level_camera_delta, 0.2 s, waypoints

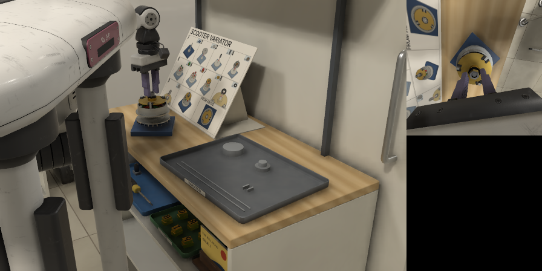R -167 428 1331, 1 100 0, -61 1 -79, 28. Base. Camera 558, 0 40 92, 100 1 0

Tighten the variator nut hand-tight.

R500499500500500500482
